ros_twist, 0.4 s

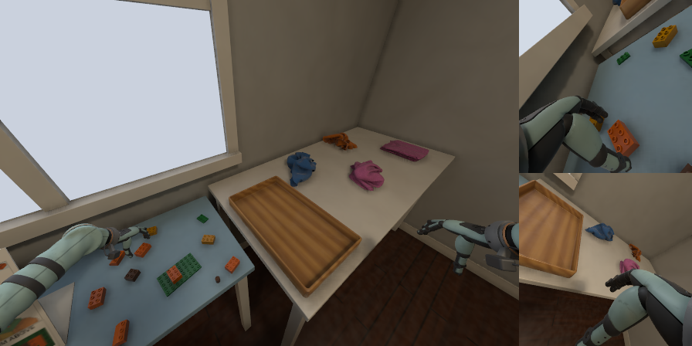R 379 -439 257, 0 0 -100, 100 0 0, 81, tips 13 -10 103, 18 89 104, 3 90 105. L 533 449 45, 0 0 -100, -97 24 0, 66, tips 13 0 105, 18 -79 106, 4 -79 106. Base. Head -1 28. Camera 149 -1 649, 82 -1 -58, -1 -100 0

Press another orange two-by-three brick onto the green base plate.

right_twist: {linear: {x: 0.000, y: 0.000, z: 0.000}, angular: {x: 0.00, y: 0.00, z: 0.00}}
right_gripper: {position: 0.081}
right_thumb: {thumb_x: 0.000, thumb_y: 0.000, thumb_z: 0.000}
right_index: {index_x: 0.000, index_y: 0.000, index_z: 0.000}
right_middle: {middle_x: 0.000, middle_y: 0.000, middle_z: 0.000}
left_twist: {linear: {x: 0.004, y: -0.001, z: -0.059}, angular: {x: 0.00, y: 0.00, z: 0.00}}
left_gripper: {position: 0.053}
left_thumb: {thumb_x: 0.000, thumb_y: -0.013, thumb_z: 0.000}
left_index: {index_x: 0.000, index_y: 0.007, index_z: 0.000}
left_middle: {middle_x: 0.000, middle_y: 0.013, middle_z: 0.000}
cmd_vel: {linear: {x: 0.000, y: 0.000}, angular: {z: 0.000}}
head: {pan: 0.00, tilt: 0.00}
